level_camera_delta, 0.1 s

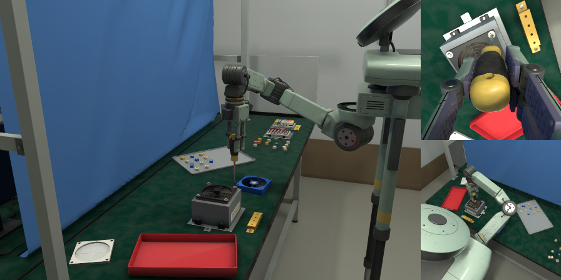R 77 447 1292, 0 100 0, 69 0 -72, 30. Base. Camera 712, -1 31 95, 100 2 0

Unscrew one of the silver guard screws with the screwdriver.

R500495501500524500491 B500500500
